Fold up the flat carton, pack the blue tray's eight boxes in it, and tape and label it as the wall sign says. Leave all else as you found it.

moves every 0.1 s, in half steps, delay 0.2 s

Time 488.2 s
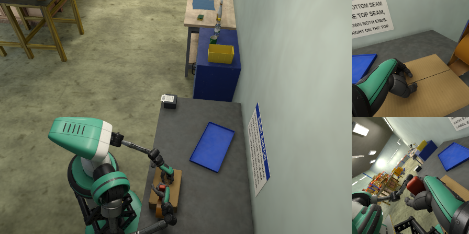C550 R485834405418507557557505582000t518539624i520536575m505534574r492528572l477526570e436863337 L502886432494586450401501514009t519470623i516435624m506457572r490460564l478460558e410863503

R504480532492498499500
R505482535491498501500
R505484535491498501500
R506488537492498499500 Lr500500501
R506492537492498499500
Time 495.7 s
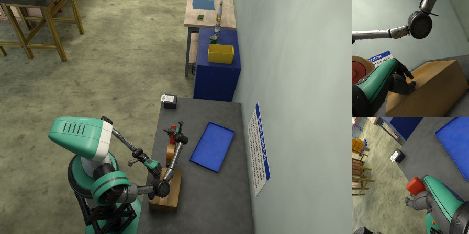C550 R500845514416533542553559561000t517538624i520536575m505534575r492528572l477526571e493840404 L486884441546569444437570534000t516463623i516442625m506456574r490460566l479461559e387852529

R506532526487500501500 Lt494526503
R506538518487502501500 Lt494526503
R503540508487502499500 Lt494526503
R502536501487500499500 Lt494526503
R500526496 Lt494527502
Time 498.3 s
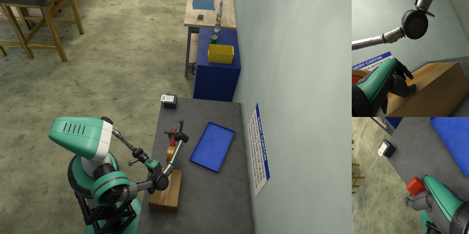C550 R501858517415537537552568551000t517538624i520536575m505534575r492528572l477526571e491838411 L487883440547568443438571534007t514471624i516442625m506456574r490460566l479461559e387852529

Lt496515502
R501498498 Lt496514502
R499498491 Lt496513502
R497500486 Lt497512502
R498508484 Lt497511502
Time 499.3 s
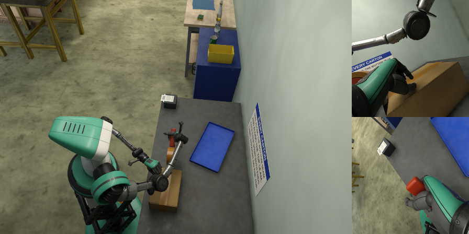C550 R500863516415538536552567553000t517538624i520536575m505534575r492528572l477527572e490841409 L486883441546568443438570534003t515467626i516442625m506456574r490460566l479461559e387852529

R508540516
R511512541 Lt496509501
R511462552
R508416549
R506394533 Lt498508500
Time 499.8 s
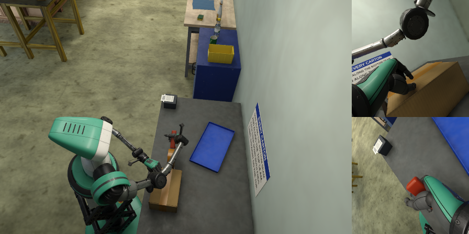C550 R502867522414537536551569551000t517538624i520536575m505534575r492528572l477526571e488837417 L486883441546568444437570534003t514467625i516442625m506456574r490460566l479461559e387852529

R503386519e516436513
R501384509e520436504 Lt498508500
R501398503e514442504 Lt498507501
R502438501e502464505
Re496486505
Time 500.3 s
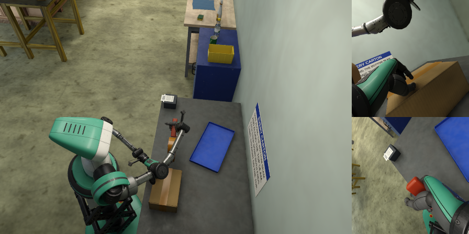C550 R502840527415538537552569550000t517538624i520536575m505534575r492528572l477526571e491822422 L486883441546569444437570534003t514467624i516442625m506456574r490460566l479461559e387853529

R500500500 Lt499506502
Lt499505502
hold
L498500499t499511501i499494500
L496488498t499516501i499491500
L487470501t499517501
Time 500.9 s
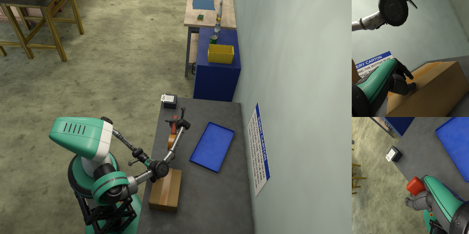C550 R502838527415537536552569551000t517538624i520536575m505534575r492528572l477526571e491821423 L486883441546569444437570534003t515467625i516441625m506456574r490460566l479461559e386853529

L468450504t500514500
L454440507t501502499
L448448504t501494499
L457466504t501491499
L475484503
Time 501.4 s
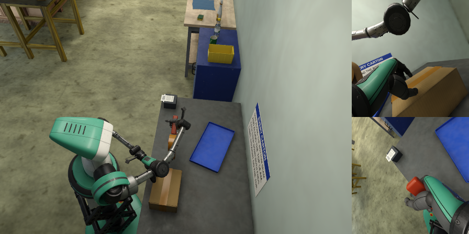C550 R502838527415537536552569551000t517538624i520536575m505534575r492528572l477526571e491821423 L480873442546569444437570534022t514482625i515433625m506456574r490460566l479461559e376854529

hold
L501498498
hold
Li500498500
Lt500510502i500486500m500499506r500500502
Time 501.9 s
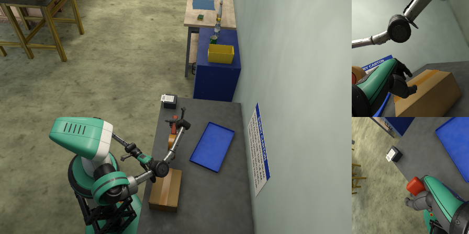C550 R502838527415537536552569551000t517538624i520536575m505534575r492528572l477526571e491821423 L475870442546569444437570534015t515474624i515433625m506456574r490460566l479461559e372854529

Lt497531500i499468497m498484527r499496520l501502509
Lt498549492i501453490m496446541r496469545l498490534
Lt500551482i503455485m496424529r494429543l494452544
Lt501535482i505471487m498428507r495415519l489417518
Lt501517488i505483489m501458492r500438496l492427495
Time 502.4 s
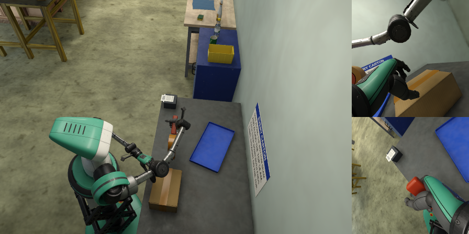C550 R502838527415537536552569551000t517538624i520536575m505534575r492528572l477526571e491821423 L475870442546569444437570534096t513519619i516387618m503412616r487434610l477452593e373854529

Lt501506494r503473489l497457478
Lt501502497r503491494l500488489
Lm501499499l500495494
Ll500498497e488508486
Le479522472
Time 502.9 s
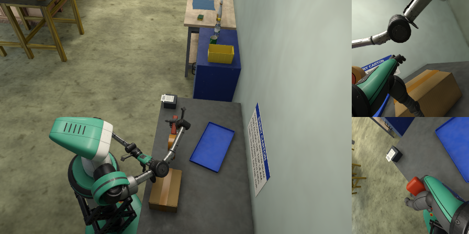C550 R502838527415537536552569551000t517538624i520536575m505534575r492528572l477526571e491821423 L475870442546569444437570534096t515536607i521370607m503370608r487371605l469377585e373854529

L498500499l500499499e475532461
Le473538456
Le470540446
Le470542437
Le478530450
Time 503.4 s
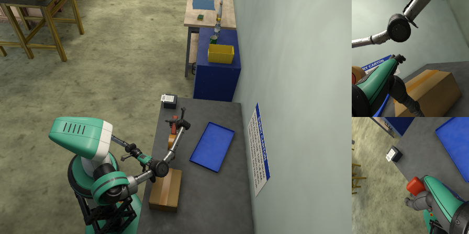C550 R502838527415537536552569551000t517538624i520536575m505534575r492528572l477526571e491820423 L475870442546569444437570535096t515536606i521370607m504370608r488369604l469375583e367861519

hold
L499500502500498500500
hold
hold
R504494491499502502500 L502492501503504497500t500498503i500503503m500503503r500503502l501502503
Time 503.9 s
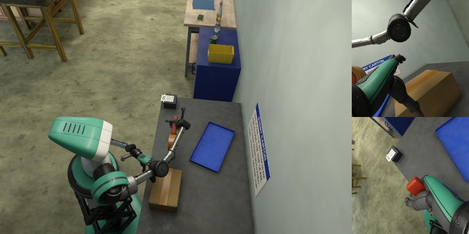C550 R502838527415537536552569551000t517538624i520536575m505534575r492528572l477526571e491820423 L475870442546569444437570534096t515536606i521370607m504370608r488369604l469375583e364865513

R508490480504506506500 L503486503509506495500t500496505i500505505m500505505r500505504l501504505
R521486461512510512500 L506474511516512492500
R529480447519512517500 L509466515521516487500t500496503i500506504m500505504r500504504l501504505
R534478439524514521500 L512458518525520482500t500497503i500505504m500505504r500504504l501504504
R533476436525514523500e508556423 L513456521527522481500t500497502r500504504l501503503
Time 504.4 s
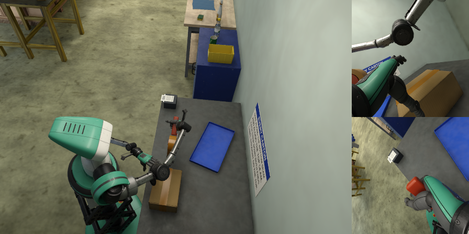C550 R505836523415529543550568553000t517538624i520536575m505534575r492528572l477526571e494828414 L476867444546571447442570543096t515532611i521375611m504374613r488374608l470379588e368863518

R533476436525516523500e501554425 L512454522529522482500t500497502
R533474438525516523500e493552434 L512456522527522483500t500499500
R533474438527516524500e488550441 L511456520527522483500t500497502i500504502m500502501
R533476438528514522500e484546446 L511456520527522481500t499500500i501500500m500500499
R534476439528514522500e480542450 L511454520527520481500t500499501i500502501m500501500
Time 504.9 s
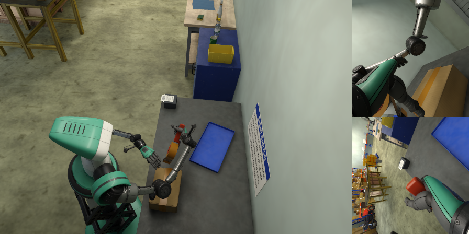C550 R514829508419499559545563563000t517538624i520536575m505534575r492528572l477526571e494843396 L479857450548575455464564568096t515528613i521379615m504379616r488378612l471382591e379856526

R534474440527514524500e476538460 L512456522527520481500i500498499m500499500
R532476440525516523500e473538461 L512456522527522483500i500499499m500499500
R531476441525516523500e472538464 L511456520527522483500
R530476443525514523500e469534470 L511456520527522483500
R529478447525514523500e471530477 L511458520527522481500t500500499
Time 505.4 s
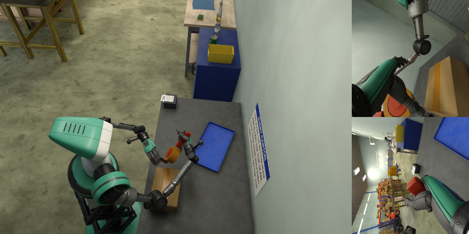C550 R524821491433465565543553573000t517538624i520536575m505534575r492528572l477526571e487854385 L483845456554577465490546588096t515527615i521380615m504379616r488378612l471382591e390850531

R521482461519510517500e476522484 L510456522529520482500
R513490475511506511500e484514491 L510458522529520482500
R505492489504502506500e493506495 L510456522527522481500
R502494496e497502497 L510458522527522483500
R500498500498500504500e499500497 L510460522527520483500
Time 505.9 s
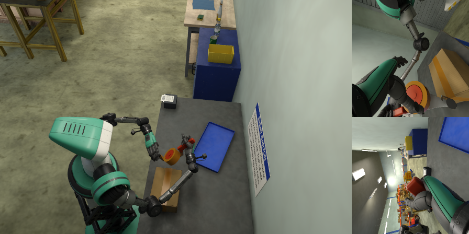C550 R530817482443448564543547577000t517538624i520536575m505534575r492528572l477526571e482859382 L486835461560576473512525596096t516524615i521380615m504379616r488378612l471382591e401841533

Re501498498 L510462517524518484500
R497498501499500502500e502498496 L508470512518514488500
R497498501499500502500e502500496 L503482508512508492500
Re502500496 L500490504506504496500
hold
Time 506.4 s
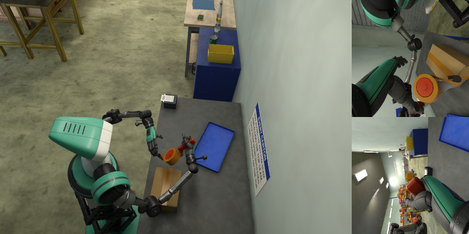C550 R530817482444447563543547577000t517538624i520536575m505534575r492528572l477526571e482859382 L489826466565572478529503596096t516524615i521380615m504379616r488378612l471382591e407834534

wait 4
L498500499
hold
L498500499
hold
R498496499498500504500
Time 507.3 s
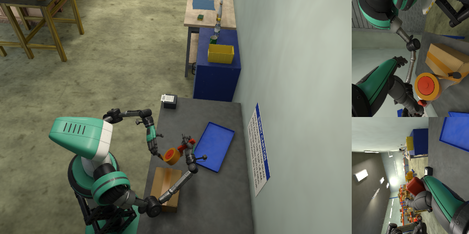C550 R530817482444447563543547578000t517538624i520536575m505534575r492528572l477526571e482859382 L489826467566572478530501595096t516524615i521380615m504379616r488378612l471382591e408834534

L500502500
L507512499
R499498502 L517524496503500499500
L526540494
R500498500 L535552493503500499500
L539560495503498499500
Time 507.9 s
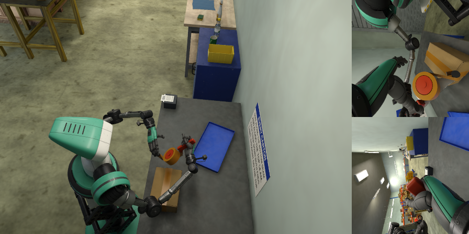C550 R530817482444446563542547578000t517538624i520536575m505534575r492528572l477526571e482859382 L492830466566572479530500595096t516524615i521380615m504379616r488378612l471382591e409835533

L540558493
L536550491503498499500
L532542490503500499500
L525530493
L518520494
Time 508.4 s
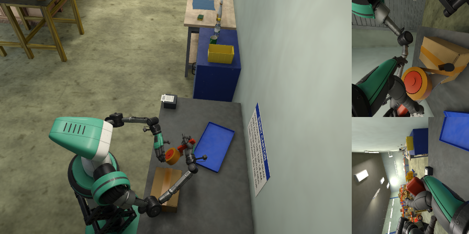C550 R530817482444446563542547578000t517538624i520536575m505534575r492528572l477526571e482859382 L503845464567572481529498596096t516524615i521380615m504379616r488378612l471382591e412840529

L510510498
hold
hold
hold
hold
Lt499500501i500502502m500503502r500504502l500502502
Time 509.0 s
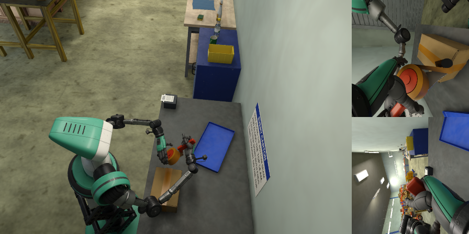C550 R530817482444446563542547578000t517538624i520536575m505534575r492528572l477526571e482859382 L505847464567572481529498596096t516524615i521380615m504379616r488379613l471382592e413841527

Lt499496503i500504503m500505503r500506504l501504503
Li500504503m500505503l501504503
Lt500497502i500505504m500505504r500504503l500504503
Li500505503m500504503r500505503l500504503
Li500506503m500504503r500505503l500504504
Lt500499501i500507504m500505503r500505503l500506505
Lt500497502i500504503m500505503r500505503l500506504
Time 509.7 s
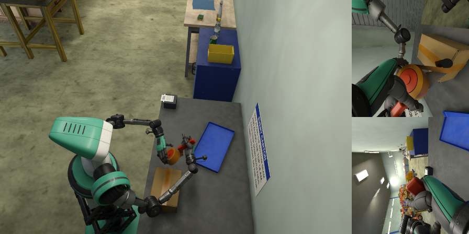C550 R530817482444446563542547578000t517538624i520536575m505534575r492528572l477526571e482859382 L505847464567572481529498596096t515521618i521386620m504386621r488386618l472388596e413841527

Li500499499m500506503r500505502l500504503
Lt500495502m500500499r500505502l500504503
Lt500494503i500498498r500505501
Lr500499500l500504502
Lt500496502
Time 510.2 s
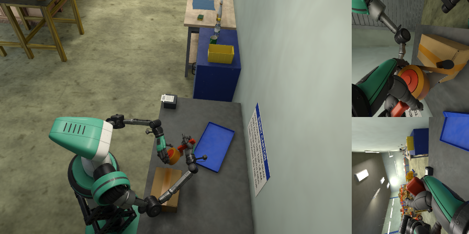C550 R530817482444446563542546578000t517538624i520536575m505534575r492528572l477526571e482859382 L504847464567572481529498596096t515516621i521388620m504389623r488393621l472396602e413841527

Lt500495502
Ll500499500
hold
Lt500498501
Lt500494501l500501501
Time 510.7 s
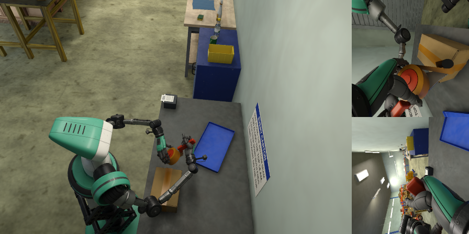C550 R530817482444446563542546578000t517538624i520536575m505534575r492528572l477526571e482859382 L505847464567572481529498596096t515510624i521387620m504388622r488391621l472397603e413841527

Lt500497501r500501500l500499499
Lt500481504i500508503m500505501r500504501l500497498
Lt501464503i499517505m500511502r500507502
Lt502450499i499523505m500515502r500508502
Lt501452499m500516502r501509502
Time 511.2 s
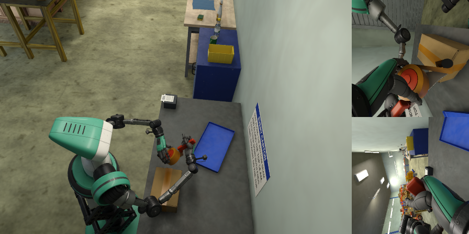C550 R530817482444446563542547578000t517538624i520536575m505534575r492528572l477526571e482859382 L505847464567572481529498596096t516504625i521389621m504388622r487390620l472397603e413841527

Li500523505r501510502
Lm500517502
Lt499455498
Lr502509502
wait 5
Lt498455498m501517502
hold
hold
hold
Rt514484504i500499506m500502510r499503512l502505510
Rt514478504i501501508m500504512r499504512
Rt515475502i501504511m500504512r498504512l502506510
